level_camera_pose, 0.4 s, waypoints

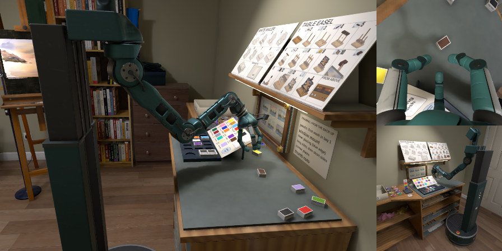R 308 432 981, 22 85 -47, -90 -1 -44, 39, tips 0 -27 153, 25 15 153, -24 14 153. Base. Camera 1361, 1 32 95, 100 -3 0
R577608495522585453410499456039t500500500i500500500m500500500 B500500500

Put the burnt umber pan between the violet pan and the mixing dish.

R585616486498584446411473463040m499500501
